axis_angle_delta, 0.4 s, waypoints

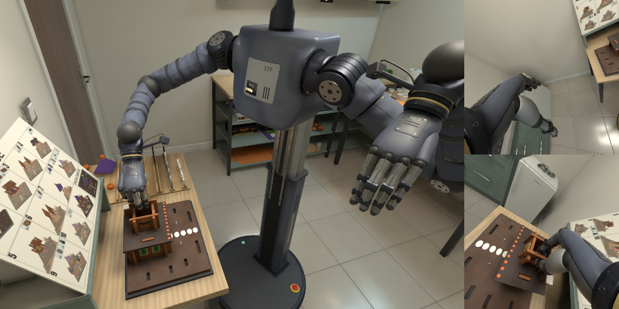R 506 -98 164, 1 6 -100, 50 86 5, 2, tips 15 37 124, 23 53 126, 7 55 125, -10 43 55, -22 42 51. L 288 426 448, 0 0 -100, -100 0 0, 96, tips 15 12 123, 21 -106 124, 4 -106 125, -13 -107 122, -28 -104 102. Base. Camera 720 514 731, -58 -61 -54, -73 68 3

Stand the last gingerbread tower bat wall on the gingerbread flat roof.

right position: 0.0 0.0 -1.0; gripper: 0.1; thumb: 0.2 1.4 -0.5; index: -0.2 -0.9 -0.4; middle: -0.1 -0.5 -0.3; ring: 0.0 0.0 0.0; little: 0.0 0.0 0.0
left position: 0.0 0.0 0.0
base: 0.0 0.0 0.0
